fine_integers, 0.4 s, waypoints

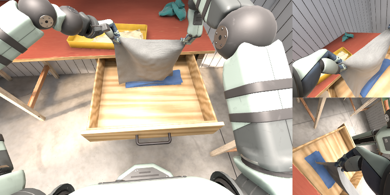R 607 -203 1015, 39 17 -90, -91 -8 -41, 0, tips 11 45 101, 17 34 102, 3 45 106, -11 38 102. L 609 69 1018, 4 -44 -90, -97 20 -15, 0, tips 12 -37 104, 18 -42 106, 3 -39 106, -11 -38 102. Base. Head -4 58. Camera 124 -4 1369, 53 -4 -85, -7 -100 0
60685,-20294,101468,-20358,18178,-2547,0,1124,4468,10069,1722,3416,10227,252,4512,10632,-1067,3798,10221,60924,6899,101798,17557,-22306,5615,0,1249,-3683,10425,1841,-4202,10550,348,-3926,10585,-1096,-3848,10225,0,0,0,-711,10114

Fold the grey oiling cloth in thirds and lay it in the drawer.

58380,-20396,100397,-20356,18189,-2531,0,1815,7192,7989,1463,1702,9070,397,3061,9868,-1065,3868,10217,58718,6931,100666,17565,-22316,5592,1,1905,-7501,7724,1429,-1745,9158,472,-2560,9714,-1094,-3866,10222,0,2,-2,-711,10111
